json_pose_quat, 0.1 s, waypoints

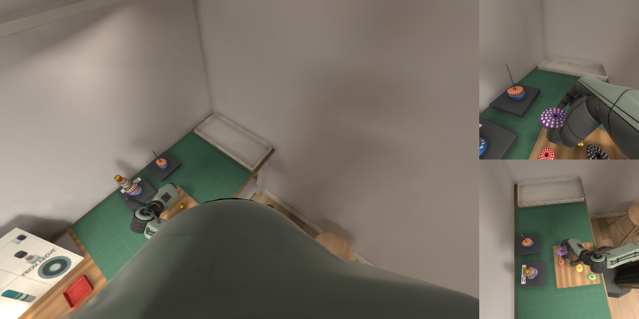R 475 325 146, 38 36 -85, 68 -74 0, 30, tips 20 22 149, 20 89 150, 8 54 76, -13 52 67. Base. Camera 99 -9 980, 53 -7 -84, -13 -99 0
{"arm": {"position": [0.475, 0.325, 0.146], "rotation": [0.101, -0.897, -0.349, -0.253], "gripper": 0.030, "thumb": [0.020, 0.022, 0.149], "index": [0.020, 0.089, 0.150], "middle": [0.008, 0.054, 0.076], "ring": [-0.013, 0.052, 0.067]}, "base": [0.000, 0.000, 0.000]}

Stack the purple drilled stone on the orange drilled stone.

{"arm": {"position": [0.563, 0.353, 0.184], "rotation": [0.108, -0.882, -0.383, -0.253], "gripper": 0.015, "thumb": [0.022, 0.044, 0.144], "index": [0.023, 0.068, 0.146], "middle": [0.008, 0.053, 0.076], "ring": [-0.013, 0.051, 0.068]}, "base": [0.001, 0.000, 0.001]}
